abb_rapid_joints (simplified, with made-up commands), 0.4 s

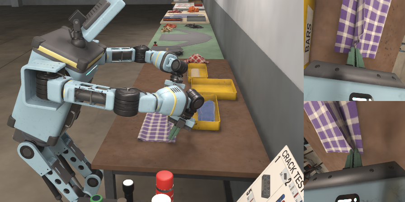R joints 109 13 -93 51 -75 103 -51, 553 -131 23, -45 0 -89, 89 0 -45, 2. L joints 109 42 -88 86 109 -83 -46, 522 189 55, -23 -35 -91, -97 0 24, 2. Torso joints 412. Base. Camera 633 -1402 701, -12 92 -37, 99 12 -1
T_ROB_R: MoveAbsJ [109.2,12.8,-93.5,51.1,-75.4,102.9,-50.6], v10, fine, tool0;
T_ROB_R: g_MoveTo 1.9;
T_ROB_L: MoveAbsJ [109.4,41.9,-88.5,85.8,109.5,-82.6,-46.1], v10, fine, tool0;
T_ROB_L: g_MoveTo 2.2;
Set_torso [412.4];
Set_base [0.0,0.0,0.0];

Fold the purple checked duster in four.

T_ROB_R: MoveAbsJ [109.1,12.4,-93.5,50.1,-75.3,103.4,-51.0], v10, fine, tool0;
T_ROB_R: g_MoveTo 14.9;
T_ROB_L: MoveAbsJ [109.4,41.9,-88.5,85.7,109.5,-82.7,-46.1], v10, fine, tool0;
T_ROB_L: g_MoveTo 0.0;
Set_base [0.1,0.0,0.0];
